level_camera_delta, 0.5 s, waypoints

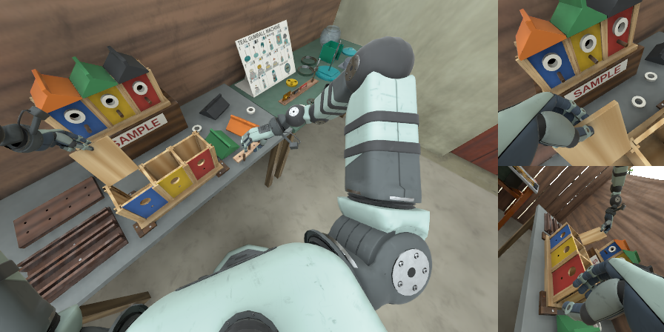R 7 506 390, -34 94 -5, -93 -34 -14, 24, tips 13 21 104, 18 58 106, 3 58 105, -10 58 102. L -496 408 321, 50 86 12, 65 -28 -71, 5, tips 13 -37 104, 19 -54 106, 3 -53 106, -9 -32 50. Base. Camera 1468, 0 85 53, 100 0 0

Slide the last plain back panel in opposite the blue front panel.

R500500500500500500501t500499500i500500500m500500500 L537498464531500530495t501483492i499508498m501508497r500500500 B500500500
